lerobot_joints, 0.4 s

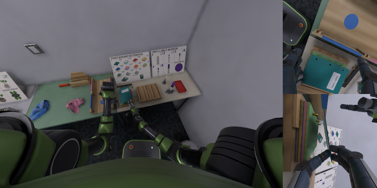R joints -49 -2 77 -54 -35 52, 517 123 845, 90 43 9, -18 16 97, 0, tips 0 -5 144, 12 6 146, -12 7 146. L joints 3 4 109 -21 -78 -150, 532 279 901, 0 0 -100, 82 57 0, 126, tips 0 75 145, 12 -74 147, -12 -74 147. Torso joints 657. Base. Head 2 58. Camera 101 3 1648, 52 1 -85, 3 -100 0
{"right_j1.pos": -49.2, "right_j2.pos": -2.4, "right_j3.pos": 76.5, "right_j4.pos": -53.6, "right_j5.pos": -34.6, "right_j6.pos": 52.5, "right_grip.pos": 0, "right_thumb_x.pos": 0.0, "right_thumb_y.pos": -5.5, "right_thumb_z.pos": 144.1, "right_index_x.pos": 11.5, "right_index_y.pos": 6.5, "right_index_z.pos": 145.9, "right_middle_x.pos": -11.5, "right_middle_y.pos": 7.3, "right_middle_z.pos": 145.7, "left_j1.pos": 2.5, "left_j2.pos": 3.7, "left_j3.pos": 109.1, "left_j4.pos": -20.7, "left_j5.pos": -78.1, "left_j6.pos": -149.6, "left_grip.pos": 100, "left_thumb_x.pos": 0.0, "left_thumb_y.pos": 75.2, "left_thumb_z.pos": 145.4, "left_index_x.pos": 11.5, "left_index_y.pos": -74.1, "left_index_z.pos": 146.5, "left_middle_x.pos": -11.5, "left_middle_y.pos": -74.1, "left_middle_z.pos": 146.5, "t1.pos": 657.0, "forward.pos": 0.0, "left.pos": 0.0, "turn_left.pos": 0.0, "pan.pos": 1.5, "tilt.pos": 58.3}

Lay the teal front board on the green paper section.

{"right_j1.pos": -49.0, "right_j2.pos": -1.4, "right_j3.pos": 73.0, "right_j4.pos": -55.9, "right_j5.pos": -32.2, "right_j6.pos": 56.8, "right_grip.pos": 0, "right_thumb_x.pos": 0.0, "right_thumb_y.pos": 21.5, "right_thumb_z.pos": 126.1, "right_index_x.pos": 11.5, "right_index_y.pos": -17.2, "right_index_z.pos": 132.3, "right_middle_x.pos": -11.5, "right_middle_y.pos": -16.1, "right_middle_z.pos": 132.7, "left_j1.pos": 2.5, "left_j2.pos": 3.7, "left_j3.pos": 109.1, "left_j4.pos": -20.7, "left_j5.pos": -78.1, "left_j6.pos": -149.6, "left_grip.pos": 100, "left_thumb_x.pos": 0.0, "left_thumb_y.pos": 75.2, "left_thumb_z.pos": 145.4, "left_index_x.pos": 11.5, "left_index_y.pos": -74.1, "left_index_z.pos": 146.5, "left_middle_x.pos": -11.5, "left_middle_y.pos": -74.1, "left_middle_z.pos": 146.5, "t1.pos": 657.0, "forward.pos": -0.1, "left.pos": 0.1, "turn_left.pos": 0.0, "pan.pos": 1.5, "tilt.pos": 58.3}
